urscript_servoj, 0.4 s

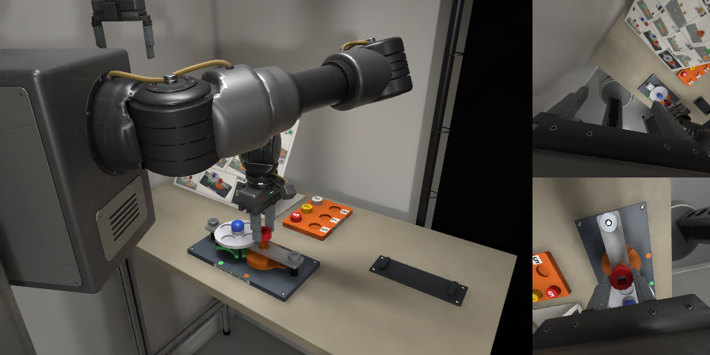R joints 97 48 -116 133 -71 -11 110, 374 -304 98, 0 0 -100, -89 46 0, 37. L joints 140 -5 -125 69 -76 60 155, 539 51 470, 0 0 -100, 0 -100 0, 110. Torso joints 819. Base. Camera -363 -446 586, 89 16 -42, 17 -99 -2
servoj([1.6899, 0.8330, -2.0318, 2.3273, -1.2390, -0.1921, 1.9216]) # right
rq_move(169) # right
servoj([2.4406, -0.0924, -2.1809, 1.1969, -1.3301, 1.0441, 2.7058]) # left
rq_move(0) # left
set_torso([0.819])
set_base([0.000, 0.000, 0.0000])

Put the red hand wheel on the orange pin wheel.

servoj([1.6560, 0.8329, -2.0371, 2.3065, -1.2256, -0.2227, 1.8913]) # right
rq_move(255) # right
set_base([0.000, 0.000, 0.0001])
